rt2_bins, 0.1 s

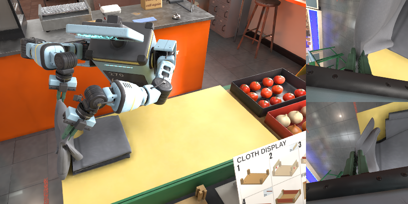R 529 -154 1043, 22 -30 -93, -53 76 -37, 6. L 713 -16 1033, 41 -56 -72, -41 59 -69, 8. Base. Camera 1216 482 1702, -74 -21 -64, -24 97 -3

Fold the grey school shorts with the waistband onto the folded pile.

0 127 130 127 128 128 128 242 127 129 127 128 128 128 245 128 128 128
